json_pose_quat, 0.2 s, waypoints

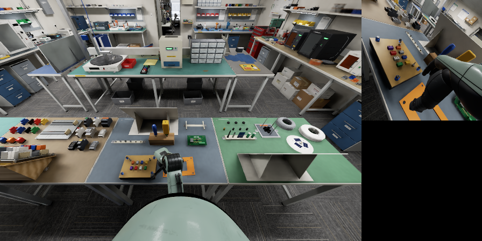R 451 119 87, 1 2 -100, 86 51 2, 60, tips 20 2 149, 20 109 150, 8 53 90, -14 49 80. Base. Head 0 45. Camera 111 0 811, 71 0 -71, 0 -100 0
{"arm": {"position": [0.451, 0.119, 0.087], "rotation": [0.000, 0.493, 0.870, 0.014], "gripper": 0.060, "thumb": [0.020, 0.002, 0.149], "index": [0.020, 0.109, 0.150], "middle": [0.008, 0.053, 0.090], "ring": [-0.014, 0.049, 0.080]}, "base": [0.000, 0.000, 0.000], "head": [0.001, 0.785]}

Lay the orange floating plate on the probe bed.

{"arm": {"position": [0.471, 0.090, 0.084], "rotation": [0.003, 0.541, 0.841, 0.010], "gripper": 0.048, "thumb": [0.020, 0.011, 0.149], "index": [0.020, 0.099, 0.146], "middle": [0.007, 0.053, 0.090]}, "head": [0.001, 0.787]}
